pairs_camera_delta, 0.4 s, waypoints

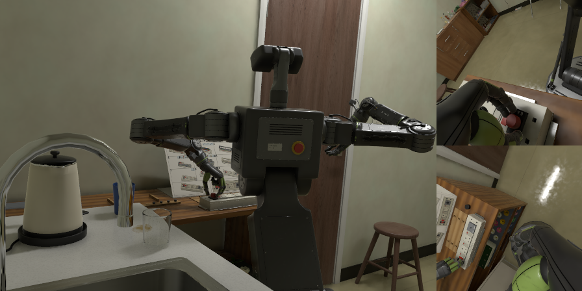R 463 -25 1826, -95 29 -9, 20 83 53, 96, tips 15 -12 123, 21 106 124, 4 106 125, -13 107 122, -28 104 102. L -23 209 1872, -6 99 13, -99 -7 10, 28, tips 15 -25 124, 23 -68 125, 6 -68 126, -10 -40 66, -21 -40 59. Base. Camera 534, 6 -99 -14

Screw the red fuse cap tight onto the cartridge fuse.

R: position x=+0 y=+0 z=+0 rotation rx=+0.1 ry=+0.0 rz=+0.0 thumb thumb_x=+0 thumb_y=+0 thumb_z=+0 index index_x=+0 index_y=+0 index_z=+0 middle middle_x=+0 middle_y=+0 middle_z=+0 ring ring_x=+0 ring_y=+0 ring_z=+0 little little_x=+0 little_y=+0 little_z=+0 | L: position x=+1 y=+0 z=-2 rotation rx=+2.4 ry=-36.7 rz=-4.8 grip=+1 thumb thumb_x=+0 thumb_y=+0 thumb_z=+0 index index_x=+0 index_y=+0 index_z=+0 middle middle_x=+0 middle_y=+0 middle_z=+0 ring ring_x=+0 ring_y=+0 ring_z=-1 little little_x=-1 little_y=+0 little_z=-1 | base forward=+0 left=+0 turn_left=+0.0
